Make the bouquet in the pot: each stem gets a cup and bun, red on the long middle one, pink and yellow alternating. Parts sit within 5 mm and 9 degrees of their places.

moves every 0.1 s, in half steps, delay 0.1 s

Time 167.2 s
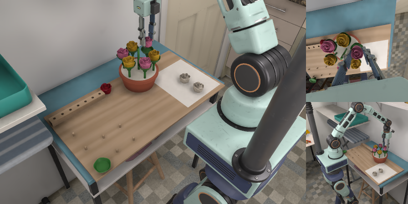C545 R498649492500600500566500575040e532531428

R500524500
R500516500500500500515
R501508498
hold
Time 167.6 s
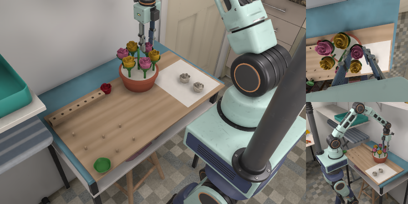C545 R498654492500600500566500575041e530533430

R500500500
hold
hold
R500486500
R498472499
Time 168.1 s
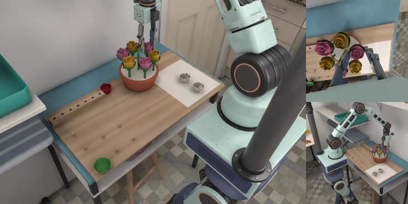C545 R498655492500600500566500575056e530533430

R497450492
R495436482
R488438452
R480456423500500500513
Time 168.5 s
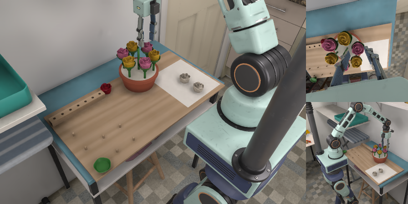C545 R497645490500600500566500575056e533528425

R474478407
R473494400
R471506399
R470512397
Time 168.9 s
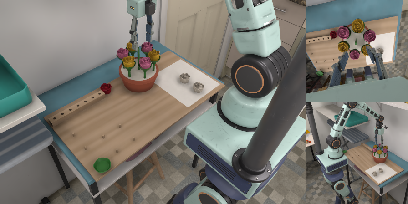C545 R492639471500600500566500575069e535519412

R473518400
R472522402
R472524402
R474526403
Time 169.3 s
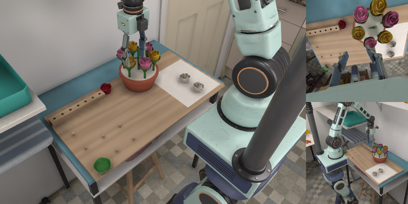C545 R486643449500600500566500575069e534516403

R474530403
R472532402499498502500
R473532405
R475534405
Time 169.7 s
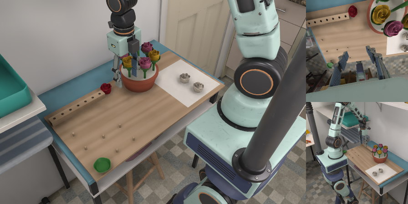C545 R480649427500600500566500576069e531515396

R475536405
R475538405
R474538407
R475540405
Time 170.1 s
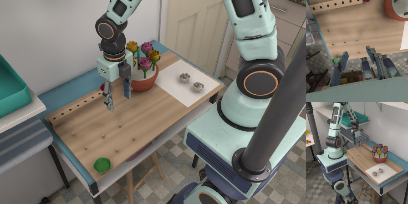C545 R475657406500600500565500576069e525517389

R474542407
R474544407
R473546409
R476548413
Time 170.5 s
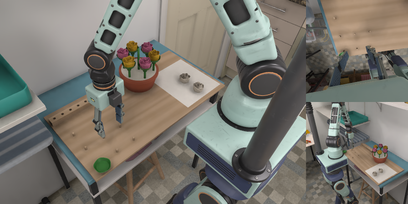C545 R470665389500600500565500576069e515522380

R480550419
R481548430
R486536455
R494526477
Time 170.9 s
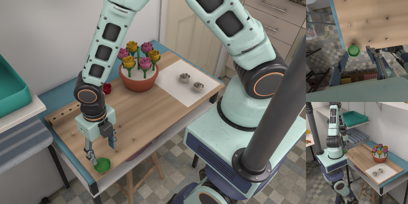C545 R464677368500600500565500576069e506530370

R498514490
hold
hold
hold
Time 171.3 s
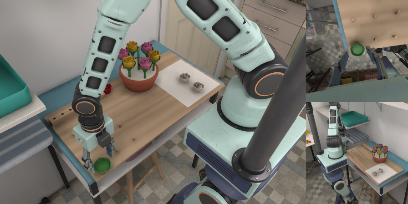C545 R464681365500600500565500576069e503533368

R499506502
R502514501
R502524501
R500530500
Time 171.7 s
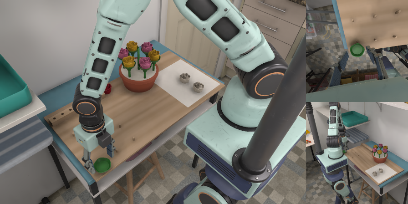C545 R464682365500600500565500576069e502534368

R500526500
R500518500
hold
R500502500
